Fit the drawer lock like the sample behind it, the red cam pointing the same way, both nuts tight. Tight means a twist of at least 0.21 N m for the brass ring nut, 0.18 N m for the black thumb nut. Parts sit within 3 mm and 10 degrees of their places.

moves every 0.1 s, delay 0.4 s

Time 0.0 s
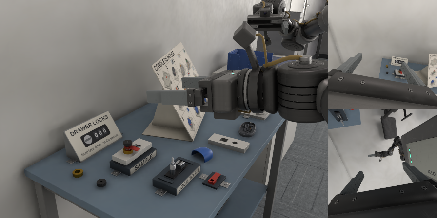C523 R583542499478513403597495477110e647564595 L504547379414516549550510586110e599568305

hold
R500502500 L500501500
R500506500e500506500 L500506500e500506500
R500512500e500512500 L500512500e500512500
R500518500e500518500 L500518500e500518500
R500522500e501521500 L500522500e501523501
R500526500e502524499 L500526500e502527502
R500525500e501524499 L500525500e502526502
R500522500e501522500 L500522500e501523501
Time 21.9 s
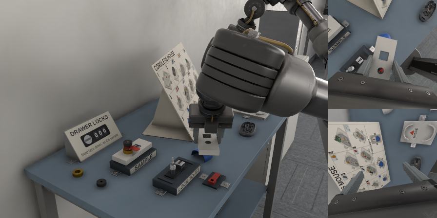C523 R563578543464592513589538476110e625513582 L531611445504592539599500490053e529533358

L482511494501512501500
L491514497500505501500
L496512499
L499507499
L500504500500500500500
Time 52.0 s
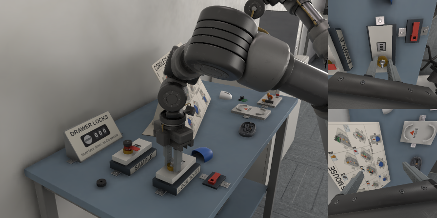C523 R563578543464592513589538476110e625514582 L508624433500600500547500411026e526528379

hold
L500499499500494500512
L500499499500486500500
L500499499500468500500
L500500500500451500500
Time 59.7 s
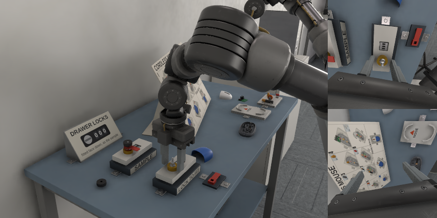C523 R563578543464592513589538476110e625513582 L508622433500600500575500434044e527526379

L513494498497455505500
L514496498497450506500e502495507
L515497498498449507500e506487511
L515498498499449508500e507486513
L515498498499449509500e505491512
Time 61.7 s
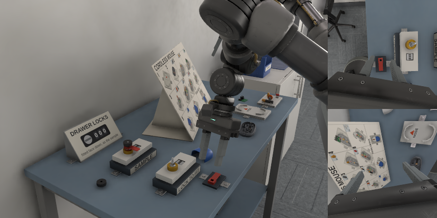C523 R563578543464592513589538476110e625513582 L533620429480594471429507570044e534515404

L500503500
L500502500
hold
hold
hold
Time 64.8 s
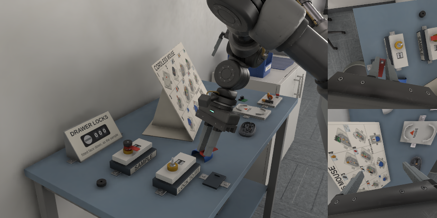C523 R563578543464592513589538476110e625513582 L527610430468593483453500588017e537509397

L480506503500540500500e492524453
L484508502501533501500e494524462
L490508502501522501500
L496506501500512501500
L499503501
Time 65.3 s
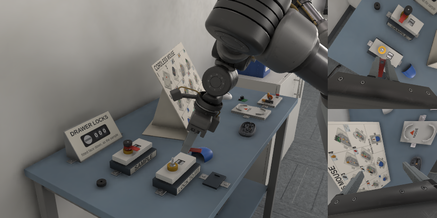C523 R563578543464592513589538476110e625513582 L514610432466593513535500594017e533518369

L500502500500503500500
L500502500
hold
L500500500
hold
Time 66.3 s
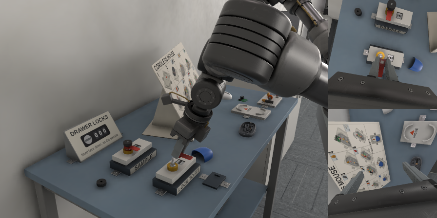C523 R563578543464592513589538476110e625513582 L511613433469593521556500583017e532524362

L494501501
L492501501
L492503501500501500500
L495506501
L497509501
L499511501
L500511500
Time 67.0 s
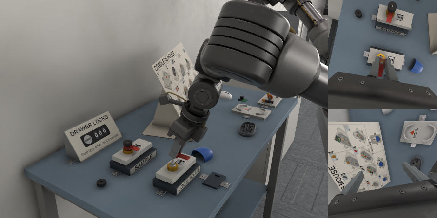C523 R563578543464592513589538476110e625513582 L509614433469593521556500583017e531525362

L500511500
L500509500
L500506500
hold
hold
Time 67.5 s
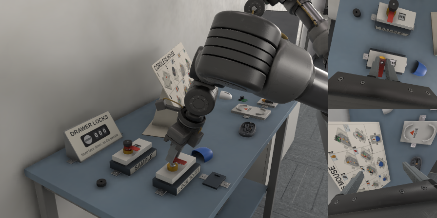C523 R563578543464592513589538476110e625513582 L508619434469593522557500582017e529529363

L501502500500500500528
L501501500
hold
hold
hold
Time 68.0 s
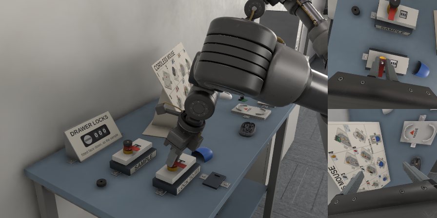C523 R563578543464592513589538476110e625513582 L507620434469592522557500582017e528530363

hold
hold
L500499500
L500495500
L500489500
L495482499500499500500e507486498
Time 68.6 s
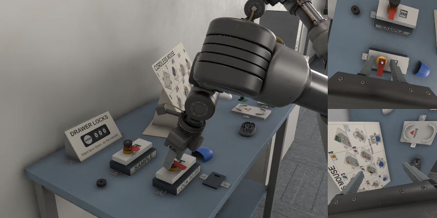C523 R563578543464592513589538476110e625513582 L508621434469592522557500582045e528530364

L488474498500498501500
L476475498500497501500
L462481497501495502500
L450489496501494503500
L446495494501493503500
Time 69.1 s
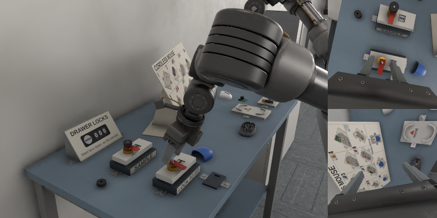C523 R563578543464592513589538476110e625513582 L506615433468592522556500583045e530527363

L444499494502493503500e494508508
L445503495502493504500
L449512496502494504500
L454524496501494503500
L462534496501495503500
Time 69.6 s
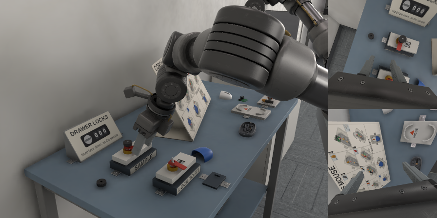C523 R563578543464592513589538476110e625513582 L481608431463591520547500589045e529527364

L472540497501497502500e486535506
L483536498501498502500e489532502
L493526499
L498514500
L500507500
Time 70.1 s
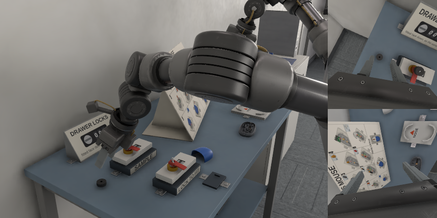C523 R563578543464592513589538476110e625513582 L459621429457588518538500592045e523539369

L500504500
hold
hold
hold
hold
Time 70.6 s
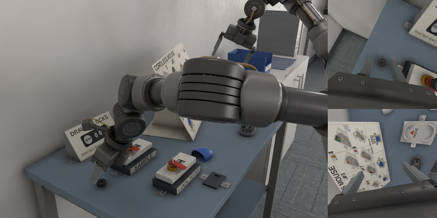C523 R563578543464592513589538476110e625513582 L457629429456588518538500593045e521545370

L501503501
L501507501
L501511501
L501512500
L501510500
L501507500
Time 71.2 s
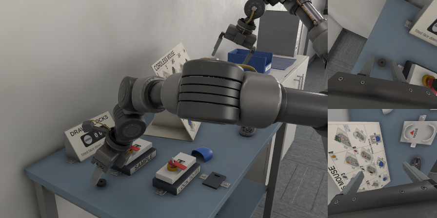C523 R563578543464592513589538476110e625513582 L457630429456588518538500593045e521546370

hold
L500501500
hold
hold
L500500500500500500460
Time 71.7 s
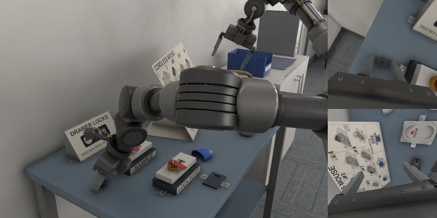C523 R563578543464592513589538476110e625513582 L458635429456588518538500593045e520549370

L500500500500500500460
L500500500500500500460
L500499500500500500470
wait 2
L500496500
L500489500
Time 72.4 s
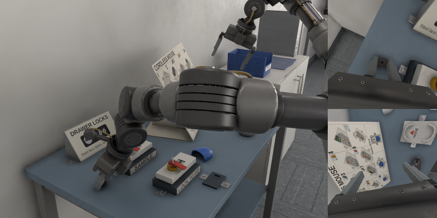C523 R563578543464592513589538476110e625513582 L457635429456588518538500593025e520549370

L502478500500499500500
L506466501500498500500
L513458501500495500500
L522457501500491499500
L531461502500486499500e510468505
L539470503499483500500
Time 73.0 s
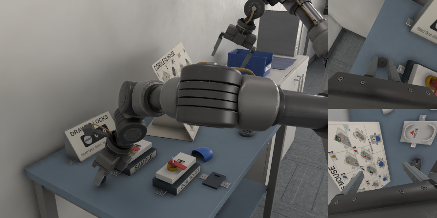C523 R563578543464592513589538476110e625513582 L458628429455588518537500593025e522544369

L545480504499480500500
L550489504499478499500e506478523
L552497504500477499500e509471533
L554502504500476500500e514465543
L553506503499477499500e515469546
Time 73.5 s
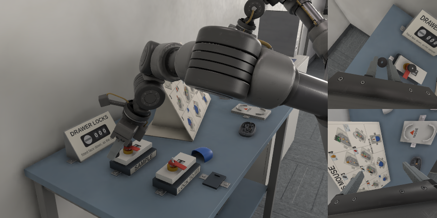C523 R563578543464592513589538476110e625513582 L470610430453588510519499598025e526532370

L547509502499480499500e514478544
L534511502500484499500e509488534
L520511500500490499500
L509508500
L504505500500498500500
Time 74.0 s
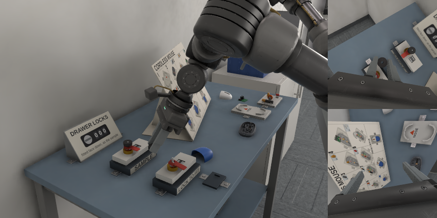C523 R563578543464592513589538476110e625513582 L499609432453588489476500597025e533515391

L503502500
hold
L501500500
hold
hold
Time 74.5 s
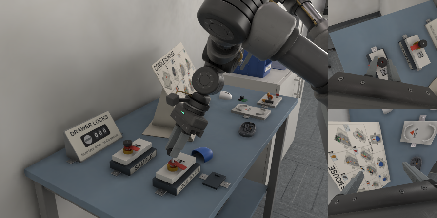C523 R563578543464592513589538476110e625513582 L507613433456588483464500593025e533515397

hold
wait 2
L500501500
L500502500
L500505500
L500507499
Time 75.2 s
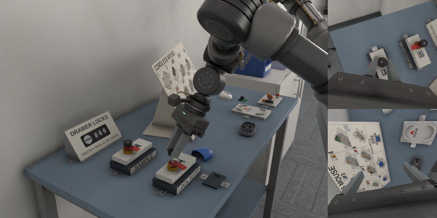C523 R563578543464592513589538476110e625513582 L507613433455588483464500593025e533515397

L500509499
L500509500
L500507500
L500504500
hold
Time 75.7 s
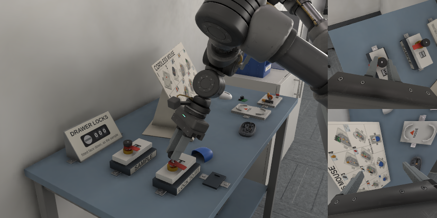C523 R563578543464592513589538476110e625513582 L507616432455588483464500593025e532517398

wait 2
L500502500500500500512
L501502500500498499500
L501502500502491498500
L500501499503481496500
L501500499505468494500e500502506
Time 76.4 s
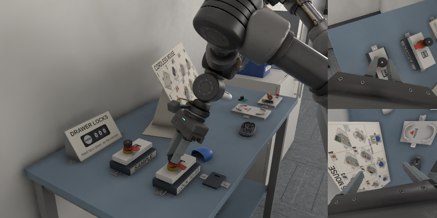C523 R563578543464592513589538476110e625513582 L507617433455588483464500593025e531518399

L502500499507458492500e503498509
L502499500508452493500
L501499500509450494500
L501500500511450496500
L501501500512449498500e490513477
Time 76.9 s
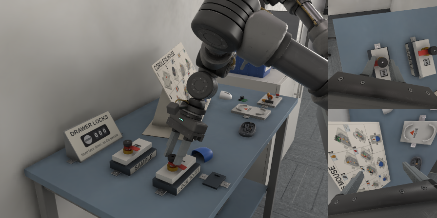C523 R563578543464592513589538476110e625513582 L508618432469592474434499575037e531519401

L501501500512448500500
L501501501511448502500
L501502501511448504500e494513464
L500502501510449506500
L500501500508457506500
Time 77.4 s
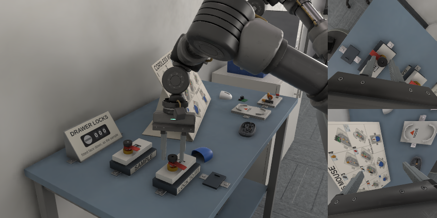C523 R563578543464592513589538476110e625513582 L508618432500598479400499495037e527525392

L500501500505468505500
L500501500503483502500
hold
hold
hold
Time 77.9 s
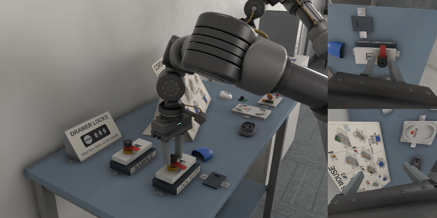C523 R563578543464592513589538476110e625513582 L508618433501600498439500421037e525531377

L500500500500506500462
L500500500500515500500
L500500500500532501500e503493503
L501500500500548501500
L501500500500556500500
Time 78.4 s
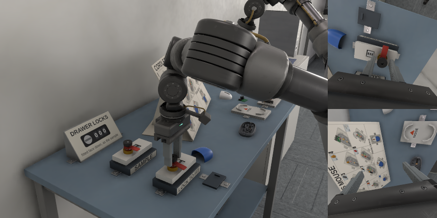C523 R563578543464592513589538476110e625513582 L508619433500600500447501415037e525532376

L501499500500558500500
L501499500500559500500e504490504
L501499500500559500500
L501499500500558500500
L501499500500557500500e504491504
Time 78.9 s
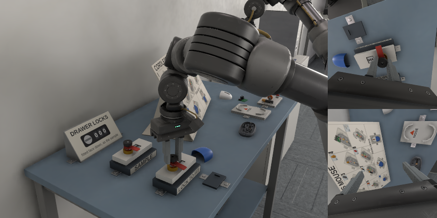C523 R563578543464592513589538476110e625513582 L508619433500600500404500473024e526529377

L501499500500558500500
L501499500500559501500e500500501
L501499500500558500500
L501499500500558500500
L501499500500558500500e500500499
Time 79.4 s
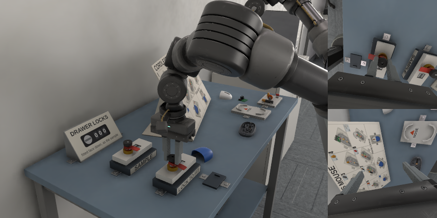C523 R563578543464592513589538476110e625513582 L508619433500600500429500570024e528524379

L501499500500558500500
L501499500500559500500
L501499500500559500500e499501498
L501499500500558500500
L501499500500557500500
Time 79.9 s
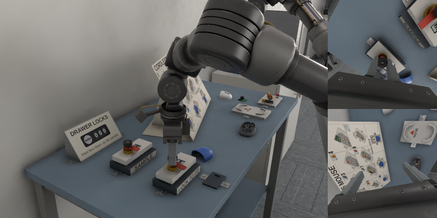C523 R563578543464592513589538476110e625513582 L508619433500600500525500597024e528524379

L501499500500557500500e501499499
L501499500500558500500
L501499499500559500500
L501499499500558500500e499502498
L501499499500558500500
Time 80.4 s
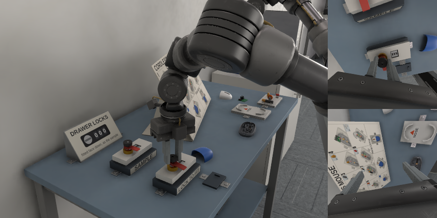C523 R563578543464592513589538476110e625513582 L508619433500600500593500537024e528524380

L501499500500559500500
L501499500500558500500
L501499500500554500500
L501499500500535500500
L501499500500514500500
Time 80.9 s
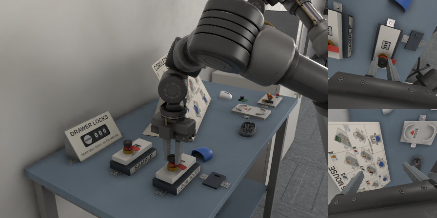C523 R563578543464592513589538476110e625513582 L508619433500600500571500430024e528523379

hold
hold
L501499500500494500512
L501499500500486500500
L500499500500468500500
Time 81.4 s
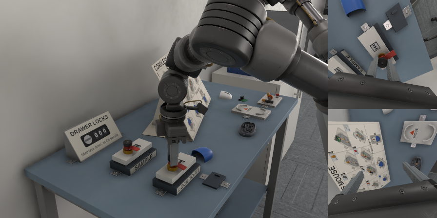C523 R563578543464592513589538476110e625513582 L508619433500600500517500401024e529522380

L500499499500452500500
L500500499500444500500
L500501499500442500500
L500500500500442500500
L500500501500442500500e497506498
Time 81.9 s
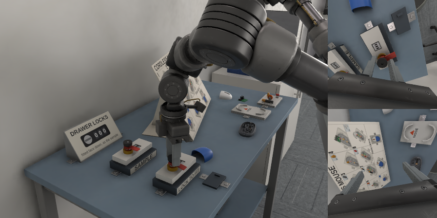C523 R563578543464592513589538476110e625513582 L508619433500600500547500412036e528524379

L500500500500443500500
L500500500500442500500
L500500500500442500500
L500500500500441500500e498506498
L500500500500442500500e501499499
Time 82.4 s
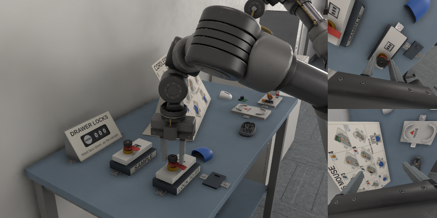C523 R563578543464592513589538476110e625513582 L508619433500600500599500486036e526528378

L500500500500442500500e502496500
L500499500500442500500
L500499500500442500500
L500500499500442500500e501498500
L500501500500442500500
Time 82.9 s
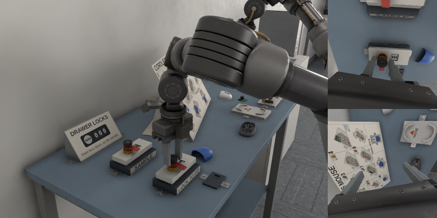C523 R563578543464592513589538476110e625513582 L508619433500600500553500585036e525530377

L501499501500442500500e500499501
L501500500500442500500e500498501
L500500499500442500500e501496501
L500500499500442500500
L500499500500442500500e499504499
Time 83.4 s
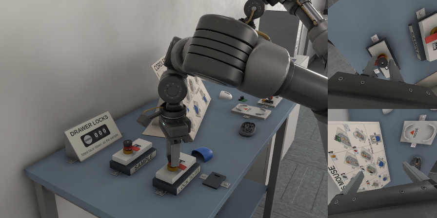C523 R563578543464592513589538476110e625513582 L508619433500600500453500588036e525531377

L500500500500442500500e501498501
L500500501500442500500e501497502
L501500500500442500500
L500500500500442500500e499503498
L500500499500445500500e501498500
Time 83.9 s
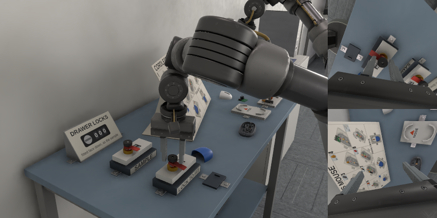C523 R563578543464592513589538476110e625513582 L508619433500600500400500504036e525530377

L500500500500465500500e502494501
hold
hold
hold
L500499500501506500464
